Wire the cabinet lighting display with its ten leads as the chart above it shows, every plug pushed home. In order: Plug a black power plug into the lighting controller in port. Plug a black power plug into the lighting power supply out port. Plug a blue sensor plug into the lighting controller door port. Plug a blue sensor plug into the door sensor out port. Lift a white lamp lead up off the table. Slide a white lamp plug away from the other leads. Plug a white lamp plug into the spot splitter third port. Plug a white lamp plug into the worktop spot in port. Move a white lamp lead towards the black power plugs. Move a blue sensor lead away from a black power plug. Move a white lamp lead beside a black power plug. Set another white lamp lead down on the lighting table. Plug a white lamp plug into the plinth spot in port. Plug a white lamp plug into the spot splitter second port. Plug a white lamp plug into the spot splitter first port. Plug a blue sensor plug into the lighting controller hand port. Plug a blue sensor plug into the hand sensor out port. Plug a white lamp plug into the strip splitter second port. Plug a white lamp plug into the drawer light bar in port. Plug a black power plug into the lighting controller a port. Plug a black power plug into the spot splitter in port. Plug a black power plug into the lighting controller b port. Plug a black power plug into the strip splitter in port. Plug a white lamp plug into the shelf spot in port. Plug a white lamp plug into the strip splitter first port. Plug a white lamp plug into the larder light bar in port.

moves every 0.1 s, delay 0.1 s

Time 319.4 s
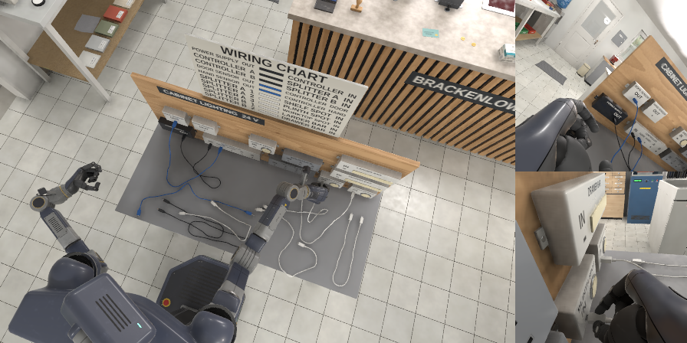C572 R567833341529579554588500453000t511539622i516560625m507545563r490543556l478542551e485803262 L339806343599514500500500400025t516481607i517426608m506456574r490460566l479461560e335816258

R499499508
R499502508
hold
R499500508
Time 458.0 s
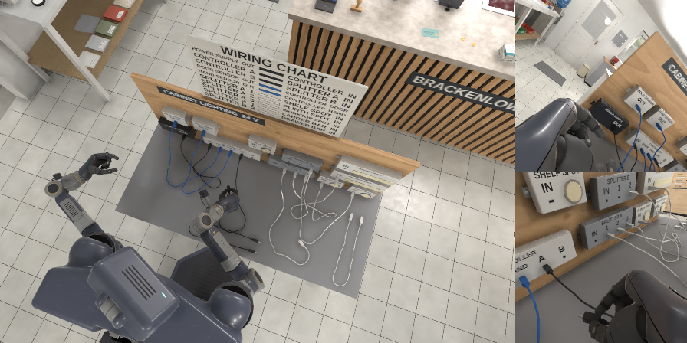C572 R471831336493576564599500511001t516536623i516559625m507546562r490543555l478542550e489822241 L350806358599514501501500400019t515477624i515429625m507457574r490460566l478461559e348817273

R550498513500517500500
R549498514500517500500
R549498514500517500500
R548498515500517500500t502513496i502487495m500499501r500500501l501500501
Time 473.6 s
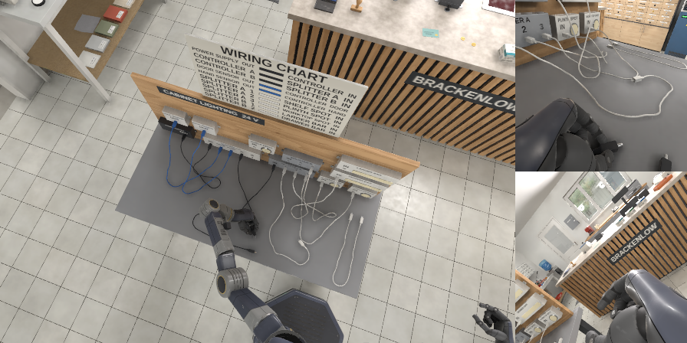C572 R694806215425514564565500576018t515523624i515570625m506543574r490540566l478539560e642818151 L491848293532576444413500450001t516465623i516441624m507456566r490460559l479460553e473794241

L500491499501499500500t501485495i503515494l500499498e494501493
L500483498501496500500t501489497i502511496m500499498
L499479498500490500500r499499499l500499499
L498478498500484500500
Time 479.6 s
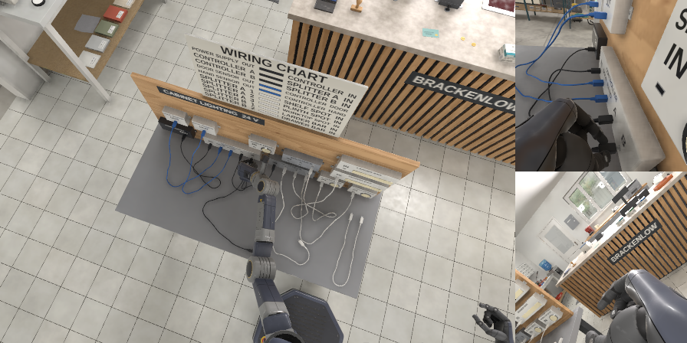C572 R694806215425514564565500576018t515523624i515570625m506543574r490540566l478539560e642817151 L489830367519576563598492480000t511463624i516442625m507455563r489457556l478458551e499798252

L503499502500500499500t508467484i507534482
L504498502499498500500t508466482i507535480
L505497502499497500500t508465482i507536480
L505500503500498500500t509465482
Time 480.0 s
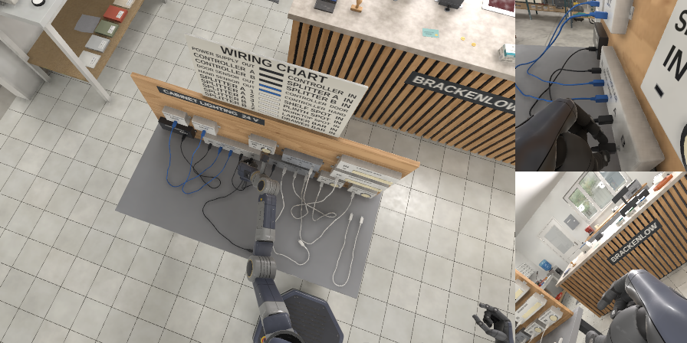C572 R694806215425514564565500576018t515523624i515570625m506543574r490540566l478539560e642817151 L489830368518576562598491483000t511462623i516441626m507455563r489457556l478458551e500796253

L505503503
L505500504500500500500
L506497504
L506499505501500500500
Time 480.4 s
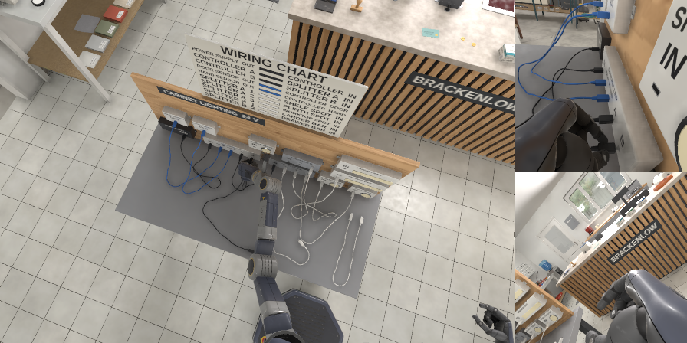C572 R694806215425514564565500576018t515523624i515570625m506543574r490540566l478539560e642817151 L489830368516577562599491486000t509461623i516441626m507455563r489457556l478458551e501795255

L506503505
L507502505
L507500505
hold
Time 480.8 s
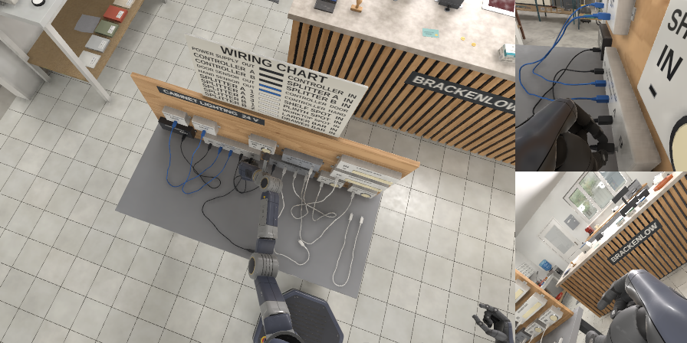C572 R694806214425514564565500576018t515523624i515570625m506543574r490540566l478539560e642817151 L489830368515577563599492487000t508460623i516441626m507455563r489457556l478458551e501794255

hold
L508500504500496499500
L509499502499492500500
L509499502500494500500
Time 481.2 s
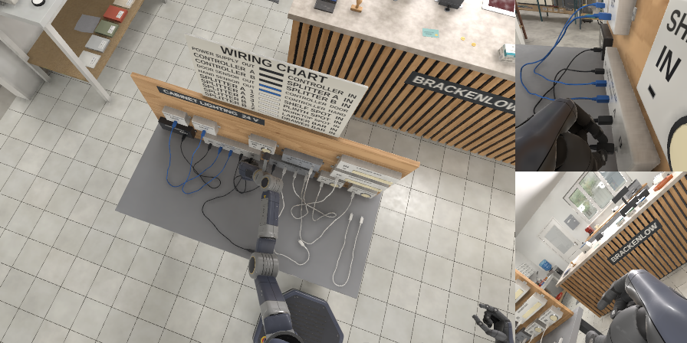C572 R694806214425514564565500576018t515523624i515570625m506543574r490540566l478539560e642817151 L490830368512577563599491492000t508460622i516440626m507455563r489457556l478458551e503793257

Li508538478
hold
hold
L507499504501499499500
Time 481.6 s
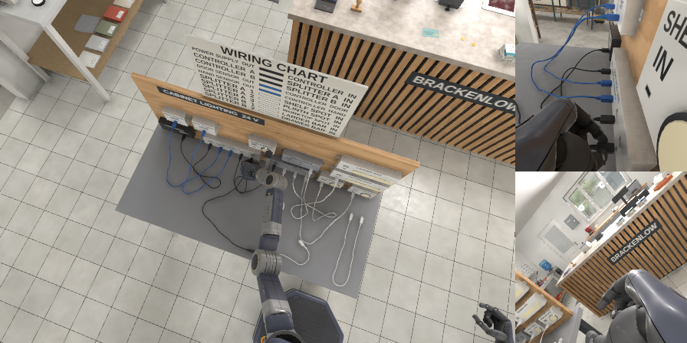C572 R694806215425514564565500576018t515523624i515570625m506543574r490540566l478539560e642817151 L490830368509577563600492496000t508460623i516440626m507455563r489457556l478458551e504792257

L507499504501497499500
L507501504
L507504504
L507501505
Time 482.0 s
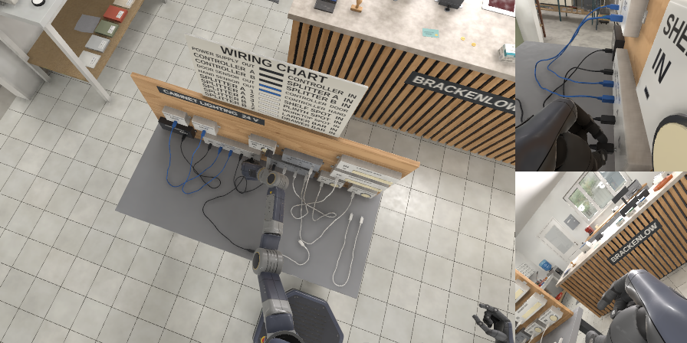C572 R694806215425514564565500576018t515523624i515570625m506543574r490540566l478539560e642817151 L490830368506577564600492500000t508460622i516440626m507455563r489457556l478458551e505791258

L507498505
L507500506
L507503506
L507502505
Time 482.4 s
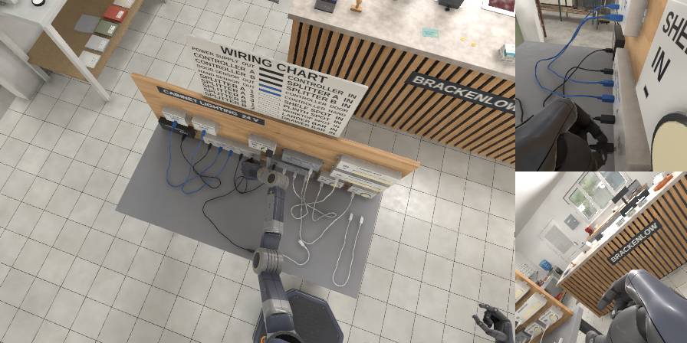C572 R694806214425514564565500576018t515523624i515570625m506543574r490540566l478539560e642817151 L491830369506577564600491500000t508460623i516440626m507455563r489457556l478458551e506790259

L506500504
hold
hold
hold
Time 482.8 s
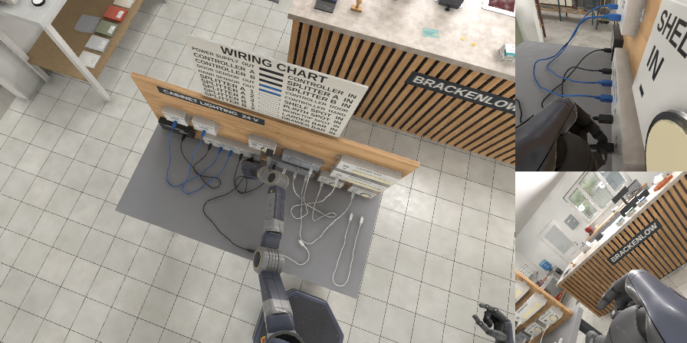C572 R694806215425514564565500576018t515523624i515570625m506543574r490540566l478539560e642817151 L491830369506577564600492500000t508459622i516440626m507455563r489457556l478458551e506789259

L503500502
L500499501t509475489i506530486
L499499500t503491497i502511497
L499499499t500501500i500499500
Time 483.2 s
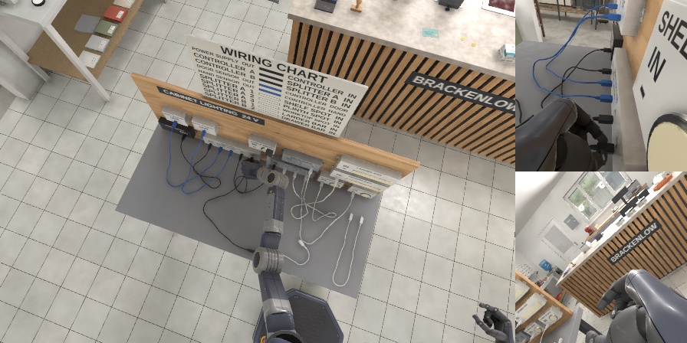C572 R695807215425514564565500576018t515523624i515570625m506543574r490540566l478539560e642817151 L490830369507577564600491500000t508460623i516440626m507455563r489457556l478458551e505791259

Lt500501500i500498500
L498498498t501499500i500500499
L495492489t501500500i500500499e491509493
L492486479500501500500t501506500i499495500m500500501r500501501l500500501e485517485
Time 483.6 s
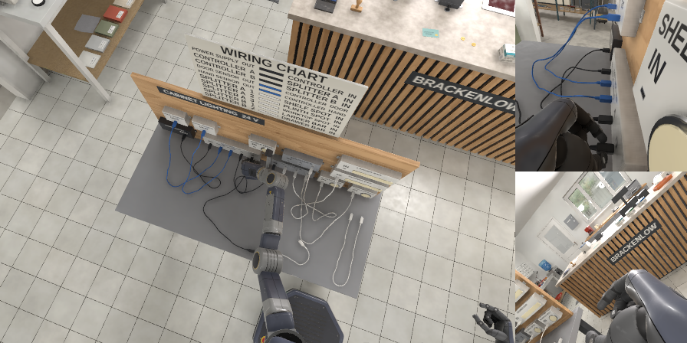C572 R695807215425514564565500576018t515523624i515570625m506543574r490540566l478539560e642818151 L490828368507577564600491499000t508462623i516438626m507455563r489457556l478458551e503793257

L489486470500506500500t504516500i499489500m500502504r500502504l501502503
L488490465500512501500t505514501i499492500m500501507r500501503l501503504
L490495463500516501500t505509501m500501505r500501506l500501503
L493499463500518501500t503503501m499500506l500501502
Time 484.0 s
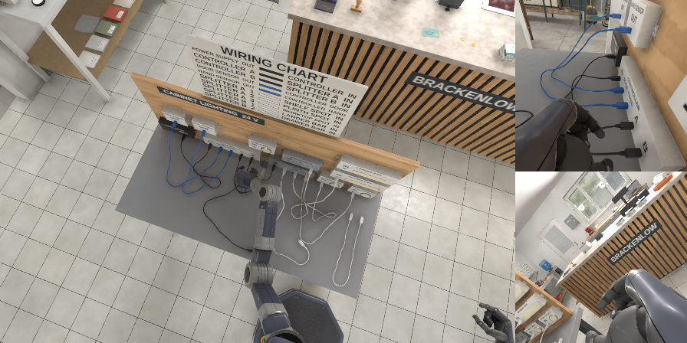C572 R694806215425514564565500576018t515523624i515570625m506543574r490540566l478539560e642817151 L486824354516577562598492484018t512476624i515429626m507457569r490459560l478460554e495806242

L494502462500518501500t502501501m500500502r500500502l500500502
L495503462500518500500m500500502r500500502
L496502463500518500500t501500500m500500502r500500502l501500502e495518462
L496503463501518501500e497515464
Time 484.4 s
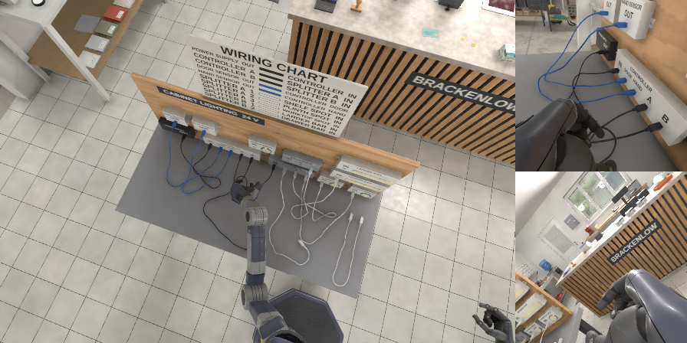C572 R694807215425514564565500576018t515523624i515570625m506543574r490540566l478539560e642818151 L484824337532577555590493458019t514477625i515429626m507457572r490459563l478461557e492816225

L496504463501519501500m500500502r500500502l501500502
L496504464500519501500m500499502l500500502
L497504464500518501500
L497504464500518500500r500501501
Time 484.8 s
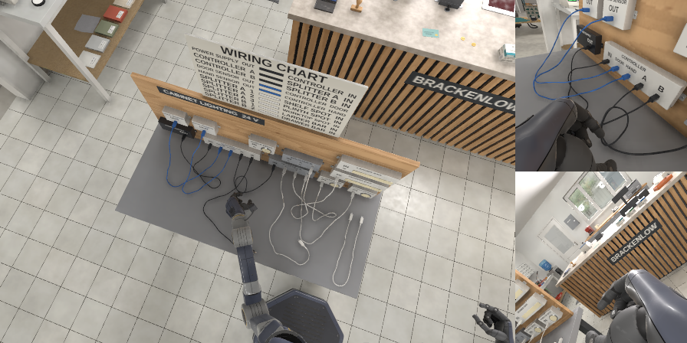C572 R694806215425514564565500576018t515523624i515570625m506543574r490540566l478539560e642818151 L483826321545577546575495434019t515477624i515429626m507457574r490459565l478461559e494821211

L497504464500519500500
L497504463500519501500
L497505463501519501500
L497505464501519500500
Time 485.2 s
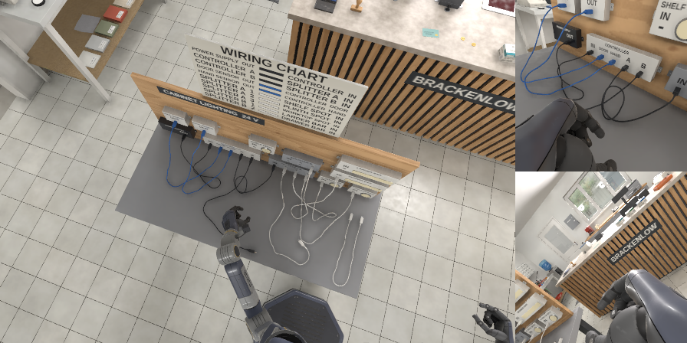C572 R694806215425514564565500576018t515523624i515570625m506543574r490540566l478539560e642818151 L483828304555577532554497416019t515477624i515429626m507456574r490460566l478461559e499823203

L497505464501519500500
L498505464500519500500
L498506464500519500500
L498506464500519500500
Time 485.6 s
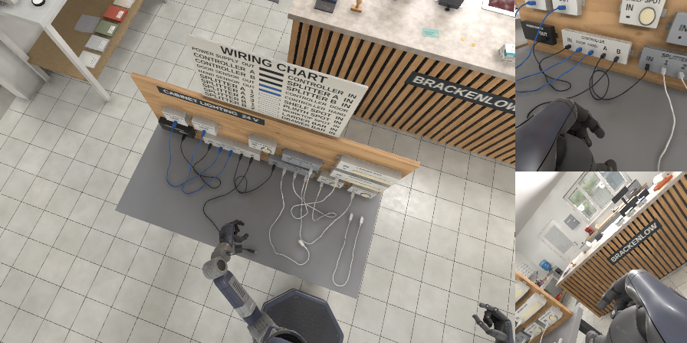C572 R694806215425514564565500576018t515523624i515570625m506543574r490540566l478539560e642818151 L482830288562577517529498404019t515477624i515429626m507456574r490460566l478461559e501823200

L498507464500519500500
L498507464500519500500
L499508464500518500500
L500510467500518500500
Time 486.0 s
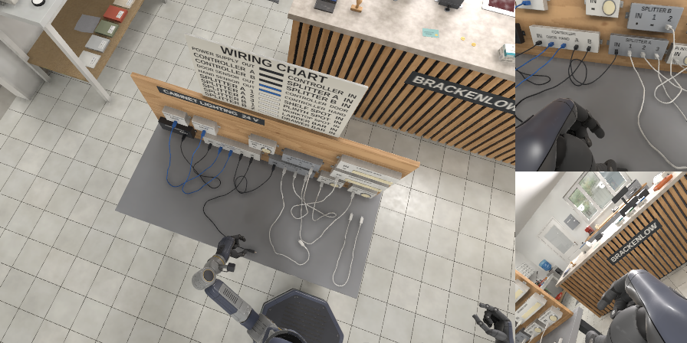C572 R694806215425514564565500576018t515523624i515570625m506543574r490540566l478539560e642818151 L482833272564577501502500400019t515477624i515429626m507456574r490460566l478461559e500823199

L504516480499519500500
L507519495499518500500
L508517508500514500500
L507513515500509500500
